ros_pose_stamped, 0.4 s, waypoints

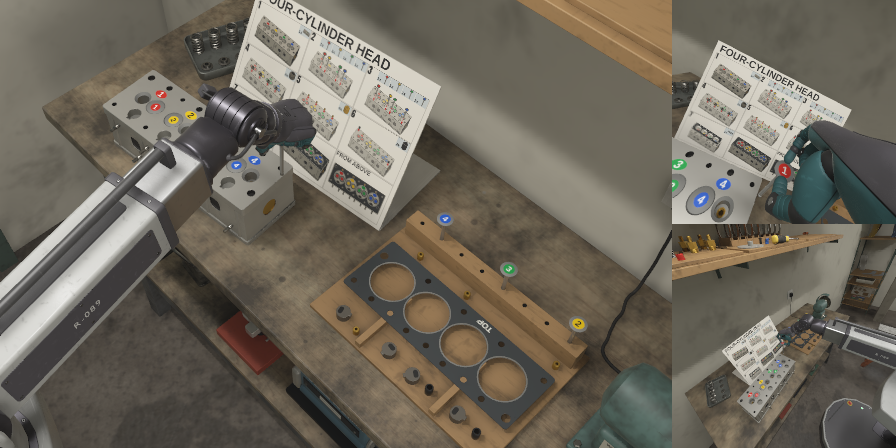R 648 299 212, -2 21 -98, 98 21 3, 4, tips 18 30 104, 19 65 105, 7 33 73, -8 29 66, -17 31 59. Base. Camera 266 -555 1274, 29 51 -81, 87 -50 0
pose: {position: {x: 0.6478, y: 0.2995, z: 0.2123}, orientation: {x: -0.624, y: -0.774, z: -0.078, w: 0.075}}
gripper: {position: 0.0041}
thumb: {thumb_x: 0.0180, thumb_y: 0.0297, thumb_z: 0.1042}
index: {index_x: 0.0185, index_y: 0.0646, index_z: 0.1049}
middle: {middle_x: 0.0068, middle_y: 0.0329, middle_z: 0.0729}
ring: {ring_x: -0.0078, ring_y: 0.0291, ring_z: 0.0665}
little: {little_x: -0.0169, little_y: 0.0307, little_z: 0.0587}
base: {forward: 0.0000, left: 0.0000, turn_left: 0.000}

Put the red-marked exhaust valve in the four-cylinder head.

pose: {position: {x: 0.5839, y: 0.4384, z: 0.2178}, orientation: {x: -0.613, y: -0.782, z: -0.085, w: 0.077}}
gripper: {position: 0.0000}
thumb: {thumb_x: 0.0176, thumb_y: 0.0312, thumb_z: 0.1028}
index: {index_x: 0.0192, index_y: 0.0598, index_z: 0.1026}
middle: {middle_x: 0.0068, middle_y: 0.0329, middle_z: 0.0736}
ring: {ring_x: -0.0088, ring_y: 0.0291, ring_z: 0.0645}
little: {little_x: -0.0164, little_y: 0.0313, little_z: 0.0595}
